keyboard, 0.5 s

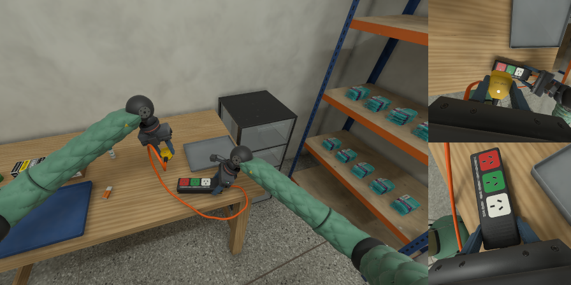R 4 715 550, -49 87 0, 0 0 100, 66. L -189 533 571, 26 97 3, 96 -26 8, 41. Camera 741, 0 64 77, 100 0 0

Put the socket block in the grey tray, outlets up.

R> d10 r79 w23 q2 l7 x10 L> d4 f1 w1 x10
